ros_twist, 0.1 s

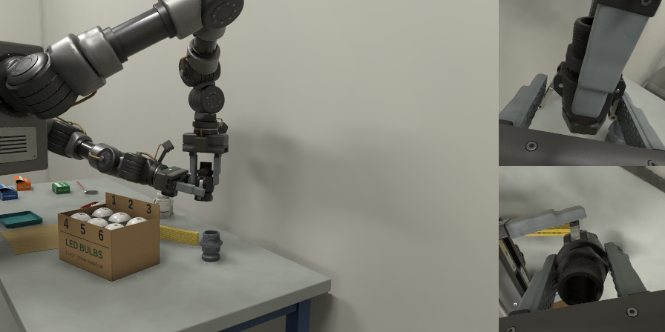R 444 -378 176, 0 0 -100, 30 -95 0, 49. L 445 -378 151, 30 -93 -20, -95 -30 0, 74. Camera -466 -1048 390, 85 50 -15, 51 -86 3

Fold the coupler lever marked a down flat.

right_twist: {linear: {x: 0.000, y: 0.000, z: 0.000}, angular: {x: 0.00, y: 0.00, z: 0.00}}
right_gripper: {position: 0.039}
left_twist: {linear: {x: 0.000, y: 0.000, z: 0.000}, angular: {x: -0.01, y: -0.03, z: 0.01}}
left_gripper: {position: 0.064}
